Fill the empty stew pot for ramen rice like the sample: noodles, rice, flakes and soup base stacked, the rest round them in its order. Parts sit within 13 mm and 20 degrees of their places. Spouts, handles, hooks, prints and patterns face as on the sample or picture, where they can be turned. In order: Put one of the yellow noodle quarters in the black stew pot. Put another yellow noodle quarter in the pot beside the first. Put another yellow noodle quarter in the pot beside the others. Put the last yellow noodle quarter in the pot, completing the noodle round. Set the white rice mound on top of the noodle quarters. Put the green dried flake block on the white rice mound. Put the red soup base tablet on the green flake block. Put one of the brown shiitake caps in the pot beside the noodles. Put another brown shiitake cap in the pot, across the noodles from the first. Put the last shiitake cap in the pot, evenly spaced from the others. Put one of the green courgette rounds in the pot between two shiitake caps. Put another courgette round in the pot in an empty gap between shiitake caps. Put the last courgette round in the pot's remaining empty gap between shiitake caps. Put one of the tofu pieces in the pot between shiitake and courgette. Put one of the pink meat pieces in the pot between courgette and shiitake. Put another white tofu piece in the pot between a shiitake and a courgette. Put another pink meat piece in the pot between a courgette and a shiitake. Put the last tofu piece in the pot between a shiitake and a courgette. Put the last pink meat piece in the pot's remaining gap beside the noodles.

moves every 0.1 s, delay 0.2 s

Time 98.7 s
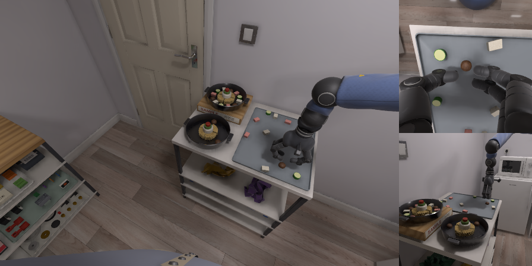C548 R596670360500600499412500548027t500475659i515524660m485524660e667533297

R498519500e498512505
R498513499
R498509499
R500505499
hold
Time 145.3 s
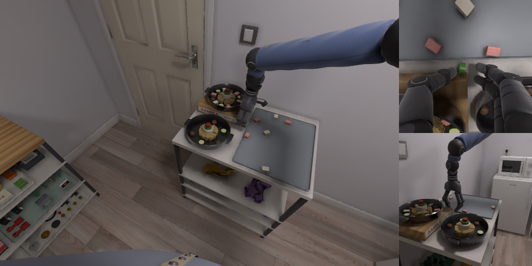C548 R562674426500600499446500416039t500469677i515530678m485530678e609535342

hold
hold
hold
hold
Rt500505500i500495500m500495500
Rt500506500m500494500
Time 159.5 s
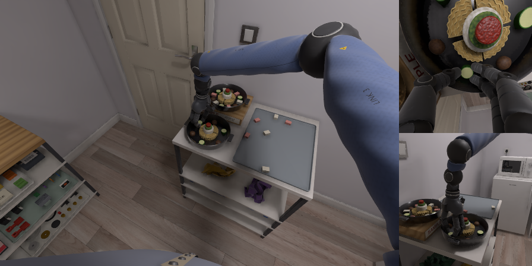C548 R501677429496600506428501430019t500479677i515521678m485521679e574545353

hold
Rt500503499i500498500m500497499
Rt500499500i500499500m500499500
Rt500498500i500501500m500502500
Rt500497500i500503500m500503500
Ri500504500m500503500
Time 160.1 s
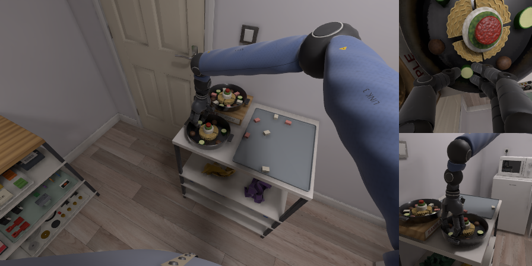C548 R501677429496600506428501430021t500478677i515522678m485521679e574545353

hold
Rt500499500i500500499
Ri500499500
R500494499m500500499
R500486499
R508478500500502500500
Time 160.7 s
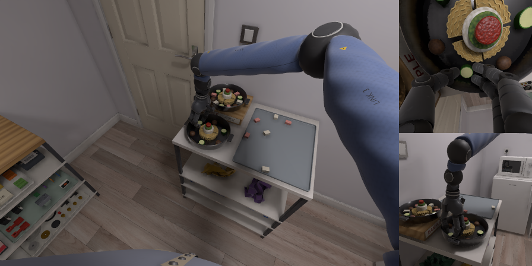C548 R501676429496600506428501430026t500475677i515524678m485524679e574545353

R522472500499506500500
R537473500498510500500e526484494
R550478501497514500500
R558484502497517499500
R560489503497518499500
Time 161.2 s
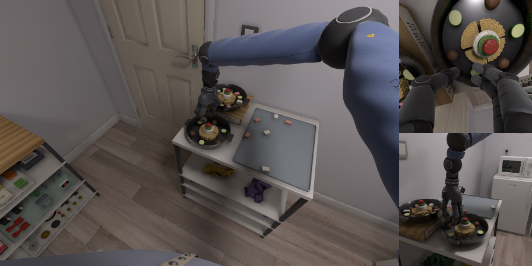C548 R516664429497600504419500441026t500475677i515524678m485524678e586536350

R560492504497518499500
R560494504497518499500e526500492
R560496504498518498500e524501492
R560496505499517498500
R560499505500517499500
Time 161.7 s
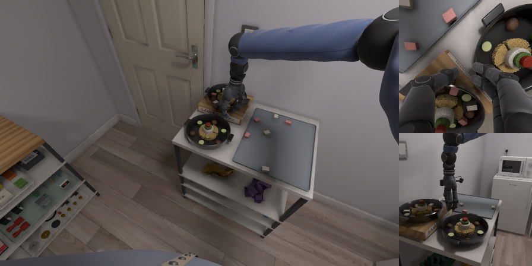C548 R548661431499600500404499471026t500475677i515524678m485524678e603536345

R560500505500518500500
R561502506500518500500
R560502508500518499500e516508493
R559503509500518499500
R558503511500518499500
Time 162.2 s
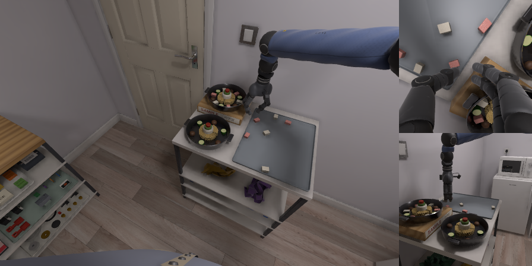C548 R580662435499600500400499503026t500475677i515524678m485524678e618539339

R556505511500518500500
R549505512501517499500
R538506511501515499500
R526504509500512499500
R515502506500508499500
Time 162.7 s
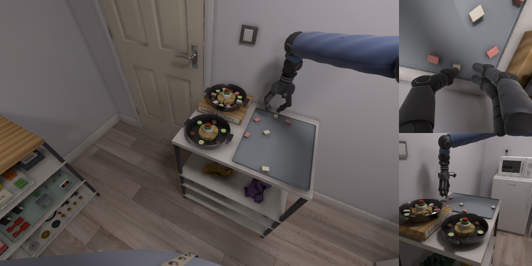C548 R608665441499600500406499534026t500475677i515524678m485524678e622546337

hold
R500498500
hold
hold
R498509498t500497500i500502500m500502500
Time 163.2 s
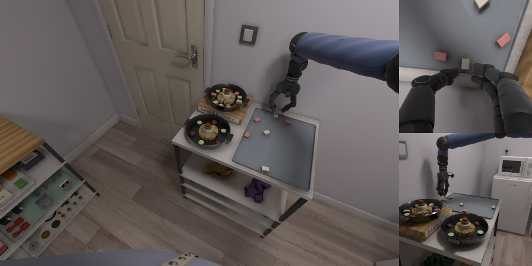C548 R613666443500600500409500541026t500475677i515524678m485524678e620548338

R497519496500501500500
R497522496i500502500m500502500
R499518498
R499513498
R499509498
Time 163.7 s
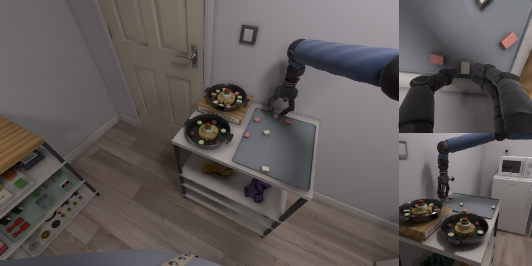C548 R612674442500600499409500541031t500472677i515526678m485526678e619553338

hold
R499501499
hold
hold
Rt500505500i500495500m500496500
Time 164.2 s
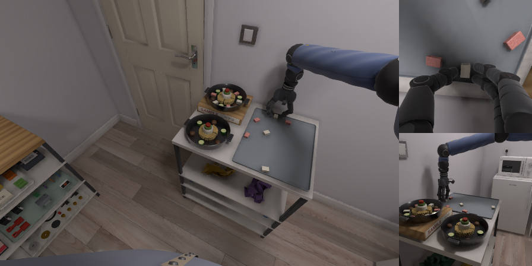C548 R612677442500600500409500541031t500472677i515526678m485526678e619555338

Rt500506500m500495500
Rt500506500i500495500m500495500
Rt500506500i500494500m500495500
Rt500506500i500495500m500495500
Rt500502499i500499499m500499499
Rt500504498i500497499m500497499
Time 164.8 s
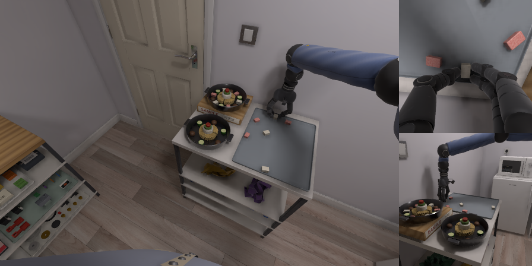C548 R612677442500600500409500541019t500479677i515520679m485521678e619555338

Rt500505497i500497498
R498497498t500505498i500496499
R497491495m500496499e499495501
R494484491
R482479484500498500500
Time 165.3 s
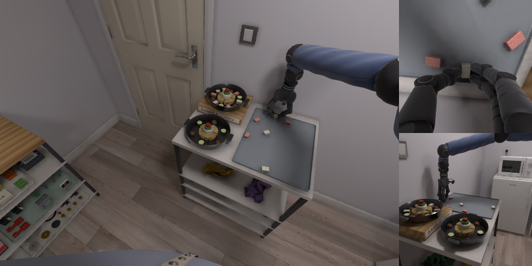C548 R612677442500600500409500541017t500481676i515520678m485520678e620554338

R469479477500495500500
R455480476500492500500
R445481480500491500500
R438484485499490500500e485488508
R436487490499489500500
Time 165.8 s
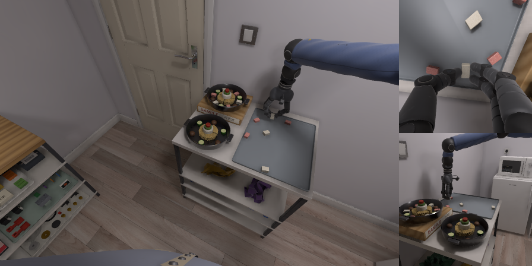C548 R597667433500600501406500534016t500481676i515519678m485519678e627545334

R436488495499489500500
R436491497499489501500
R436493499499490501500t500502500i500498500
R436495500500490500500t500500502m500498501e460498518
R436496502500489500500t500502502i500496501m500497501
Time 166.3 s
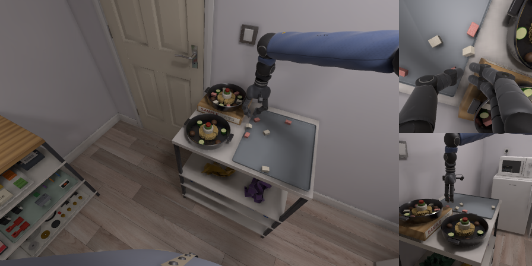C548 R565661429500600500401500515010t500484675i515517677m485517677e614540341

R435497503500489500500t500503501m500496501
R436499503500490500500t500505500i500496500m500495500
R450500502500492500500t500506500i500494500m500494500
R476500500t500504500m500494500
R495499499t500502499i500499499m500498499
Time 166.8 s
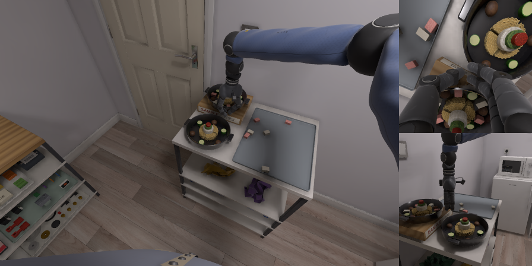C548 R531661431501600500400501496001t500489677i515512678m485512678e592540349

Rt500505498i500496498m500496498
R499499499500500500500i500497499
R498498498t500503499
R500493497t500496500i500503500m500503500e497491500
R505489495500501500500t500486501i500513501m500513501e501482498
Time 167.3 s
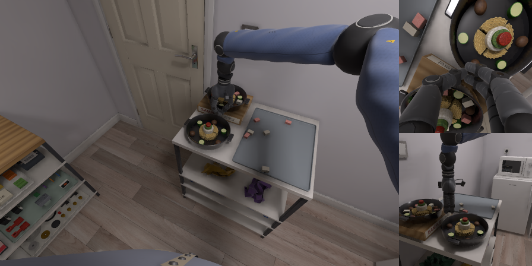C548 R528661431501600500400501494000t500494676i515508677m485508677e591540349

R516492488500505500500t500479500i500515500m500516500e516487494
R528499479500511500500t500482501i500516501m500516501
R538504473501518501500t500490500i500510500
R543506469501522502500i500506500e556507479
R545508468503524505500e562499472
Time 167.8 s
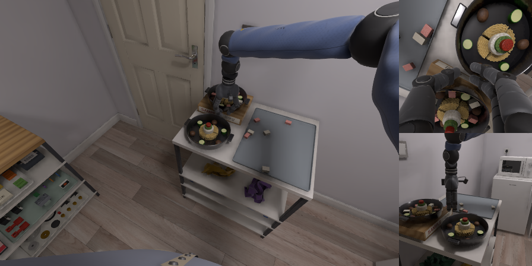C548 R537659425501600500400501505028t500473677i515524678m485524678e605536344

R542509468505524509500m500501500e565491465
R538508470505525511500e564500462
R533509474504524511500e561515461
R525509481502520509500e546521469
R517508487501515506500
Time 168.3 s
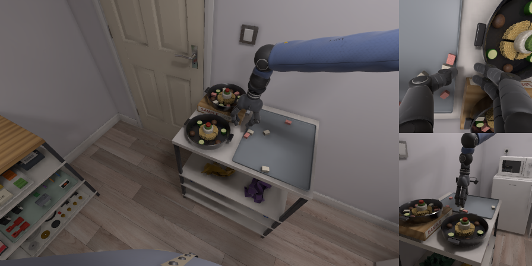C548 R559663409490599509413487548033t500471677i515527678m485527678e638536326

R508504494501508503500
hold
hold
hold
hold
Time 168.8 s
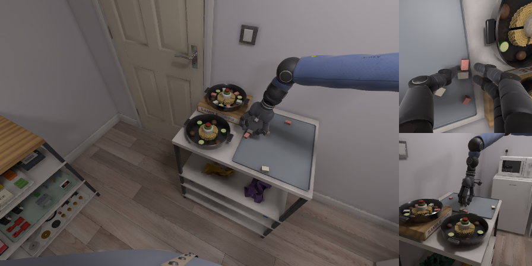C548 R565667405484598514425479562033t500471677i515527678m485527678e646540320

hold
hold
R500499499
hold
hold
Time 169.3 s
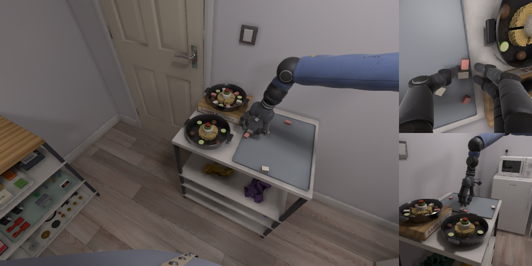C548 R565667405484598514424479562033t500471677i515527678m485527678e647540320

hold
R494507503494501494500e478508519
R489515506489501488500
R485519506489501488500
R490516504493501491500
R496513499
